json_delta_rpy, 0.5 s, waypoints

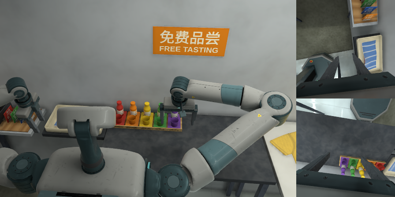R 485 -261 210, 26 -1 -97, 0 100 -1, 128. L 438 399 189, 18 0 -98, 98 -1 18, 59. Base. Camera -409 -211 1076, 77 7 -63, 8 -100 -1

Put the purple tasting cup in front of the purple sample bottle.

{"done": true}
